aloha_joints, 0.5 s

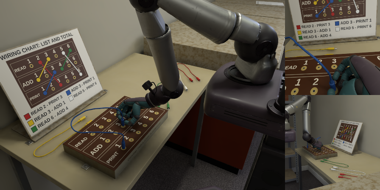R joints -35 66 -15 130 -7 -70 72, 433 180 58, 18 65 -74, 96 -27 0, 9, tips 17 30 107, 18 64 108, 6 44 72, -10 41 63, -22 40 56. Torso joints 794. Base. Camera 4 734 612, 44 -73 -52, -85 -52 0
[-0.605, 1.158, -0.270, 2.265, -0.118, -1.215, 1.253, 0.10, 0.017, 0.030, 0.107, 0.018, 0.064, 0.108, 0.006, 0.044, 0.072, -0.010, 0.041, 0.063, -0.022, 0.040, 0.056, 0.794, 0.000, 0.000, 0.000]

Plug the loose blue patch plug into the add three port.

[-0.605, 1.159, -0.269, 2.261, -0.116, -1.212, 1.253, 0.02, 0.018, 0.035, 0.107, 0.019, 0.059, 0.108, 0.006, 0.044, 0.074, -0.010, 0.040, 0.066, -0.021, 0.039, 0.059, 0.794, 0.000, 0.000, 0.000]
